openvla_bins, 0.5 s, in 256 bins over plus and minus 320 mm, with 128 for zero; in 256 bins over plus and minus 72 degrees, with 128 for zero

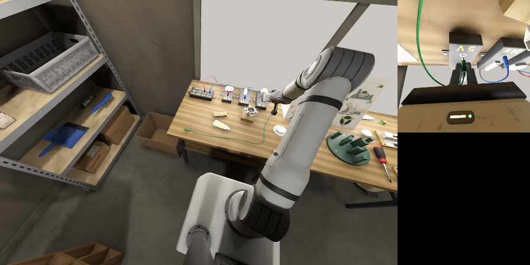R 442 -223 895, 0 -17 99, -100 -2 -1, 11. Base. Camera 707, 0 -53 -85

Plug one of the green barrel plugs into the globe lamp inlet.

128 130 131 128 128 128 0 128 128 128
